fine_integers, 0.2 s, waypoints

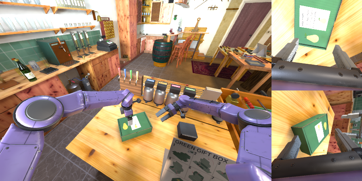R 495 -275 186, -11 84 -54, -7 53 84, 94. L 524 -38 207, 3 -1 -100, -99 -14 -3, 94. Base. Camera 134 -17 766, 77 -15 -63, -19 -98 0
49469,-27453,18581,1787,-26945,-14755,9400,52430,-3843,20722,-23567,20567,-461,9400,0,0,0

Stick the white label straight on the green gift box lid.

done
